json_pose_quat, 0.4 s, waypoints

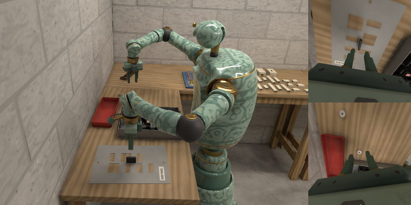R 489 -248 1029, 2 -3 -100, -94 -35 -1, 36. L 454 303 967, 1 0 -100, 5 -100 0, 29. Base. Camera 380 1212 1661, -2 -88 -47, -100 0 4
{"right": {"position": [0.489, -0.248, 1.029], "rotation": [0.007, 0.823, -0.568, 0.016], "gripper": 0.036}, "left": {"position": [0.454, 0.303, 0.967], "rotation": [0.000, -1.000, -0.024, -0.003], "gripper": 0.029}, "base": [0.000, 0.000, 0.000]}

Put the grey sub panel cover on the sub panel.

{"right": {"position": [0.507, -0.290, 1.029], "rotation": [-0.003, 0.951, -0.308, 0.008]}}
